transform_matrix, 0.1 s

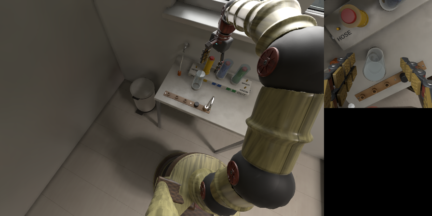R 640 121 922, 0 -1 -100, -58 -82 0, 82. Base. Camera 36 211 1504, 41 13 -90, 31 -95 0
matrix: 0.815 -0.579 0.001 0.640 -0.579 -0.815 -0.006 0.121 0.004 0.005 -1.000 0.922; gripper: 0.082
base: 0.000 0.000 0.000

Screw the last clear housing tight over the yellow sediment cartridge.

matrix: 0.958 -0.288 0.002 0.621 -0.287 -0.958 -0.003 0.145 0.003 0.002 -1.000 0.913
